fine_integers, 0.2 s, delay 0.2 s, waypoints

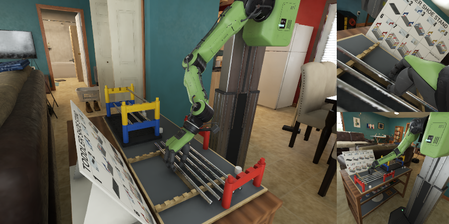R 301 -561 32, 0 -3 -100, 20 -98 3, 18, tips 15 30 124, 24 64 126, 6 63 125, -10 40 66. Base. Camera 808 -768 441, -89 30 -34, 30 95 3
30102,-56127,3227,30996,3076,21,1812,1512,3034,12407,2413,6356,12584,639,6338,12505,-1002,4022,6614,0,0,0

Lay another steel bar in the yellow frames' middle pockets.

30099,-56136,3246,30944,3065,34,579,1512,3834,12407,2113,5756,12534,438,5738,12505,-1002,4021,6688,22,0,4
